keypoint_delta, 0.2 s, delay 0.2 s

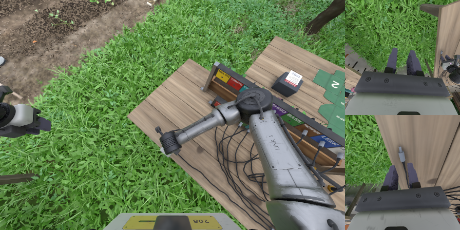R -7 678 74, 1 100 0, 65 0 76, 25. L -450 408 114, 0 100 0, 94 0 34, 25. Base. Head 0 69. Camera 741, 0 93 36, 100 0 0

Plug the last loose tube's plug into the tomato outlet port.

R500505500501501501500501502 L500500500 B500500500 E500500
